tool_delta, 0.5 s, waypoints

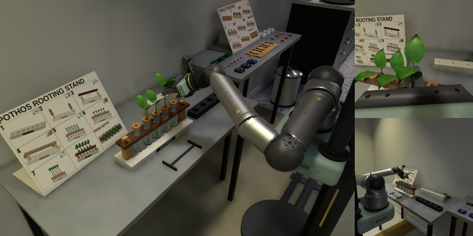R -47 523 946, -79 50 35, 40 0 91, 4. Camera 1523, 0 57 82, 100 0 0

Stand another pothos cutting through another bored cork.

R456501525500500500496
